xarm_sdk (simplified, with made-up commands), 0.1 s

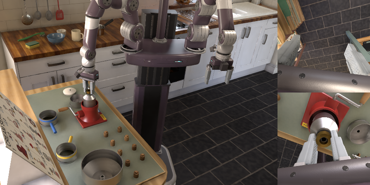R 218 -427 200, 1 0 -100, -49 -87 0, 30. L 405 197 363, 0 0 -100, 0 100 0, 94. Base. Camera 1521 -371 1012, -84 14 -53, 12 99 6
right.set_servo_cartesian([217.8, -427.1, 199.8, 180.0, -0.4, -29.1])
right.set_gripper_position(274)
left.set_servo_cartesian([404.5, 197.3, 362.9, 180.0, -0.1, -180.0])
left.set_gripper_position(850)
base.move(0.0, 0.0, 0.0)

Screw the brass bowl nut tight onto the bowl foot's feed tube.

right.set_servo_cartesian([217.7, -427.3, 198.0, 180.0, -0.4, -40.6])
right.set_gripper_position(383)
left.set_servo_cartesian([404.4, 197.4, 362.9, 180.0, -0.1, -180.0])
base.move(-0.2, -0.1, 0.0)
